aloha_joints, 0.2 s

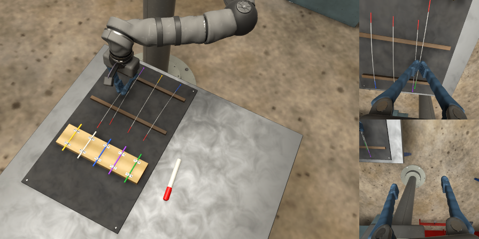R joints 111 38 -89 120 -107 114 -147, 400 -115 238, 0 0 -100, 21 -98 0, 124. L joints 81 34 -86 90 114 -106 88, 585 165 42, 5 0 -100, -1 -100 0, 0. Camera 1081 516 982, -45 -13 -88, -44 89 10
[1.418, 0.596, -1.502, 1.563, 1.988, -1.843, 1.535, 0.00, 1.931, 0.658, -1.558, 2.090, -1.866, 1.995, -2.563, 1.00]

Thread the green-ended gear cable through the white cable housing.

[1.405, 0.586, -1.498, 1.540, 1.969, -1.832, 1.515, 0.00, 1.931, 0.658, -1.558, 2.090, -1.866, 1.995, -2.563, 1.00]
